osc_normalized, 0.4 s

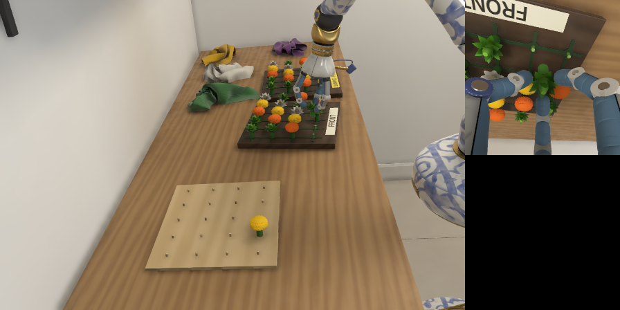R 438 -326 106, 21 1 -98, 42 90 10, 30, tips 0 -22 146, 20 12 146, -19 12 146. Base. Camera 469 1045 663, 14 -88 -45, -99 -10 -11

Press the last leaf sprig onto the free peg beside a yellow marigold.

[-0.038, -0.079, -0.104, 0.000, 0.000, 0.000, 0.79, 0.000, 0.000, 0.000, 0.000, 0.000, 0.000, 0.000, 0.000, 0.000, 0.000, 0.000, 0.000]
